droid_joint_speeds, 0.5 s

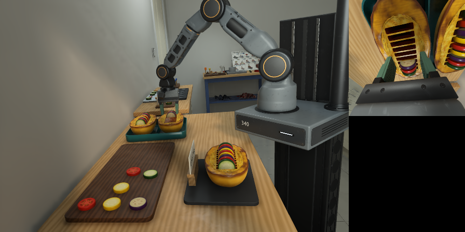R joints 63 38 100 2 41 64, 281 -417 949, 3 1 -100, 79 -62 1, 58. Torso joints 578. Base. Camera 902 586 1253, -52 -81 -27, -82 56 -10

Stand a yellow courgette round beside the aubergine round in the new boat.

[-0.39, -0.06, 0.03, 0.56, 0.18, -0.01, 0.38, 0.000, 0.000, 0.000, 0.000]
